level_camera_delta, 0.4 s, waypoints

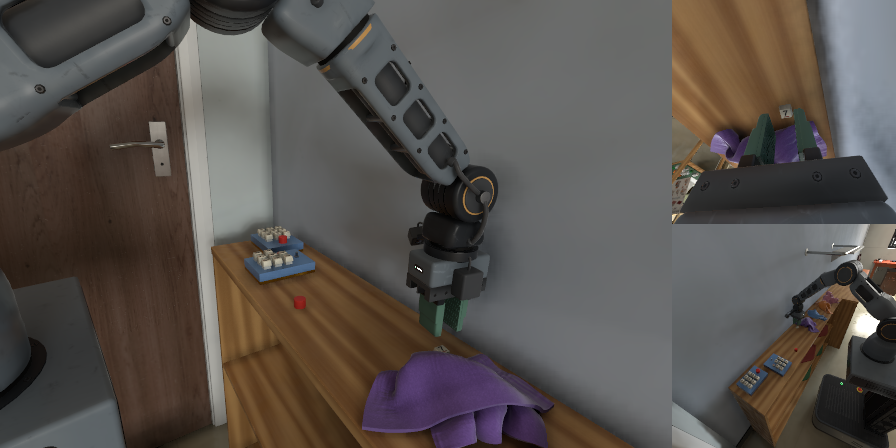R 156 264 427, -1 100 1, 92 0 39, 26. Base. Camera 318, 1 28 96, 100 -2 0

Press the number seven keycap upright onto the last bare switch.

R503505498500501499500 B500500500
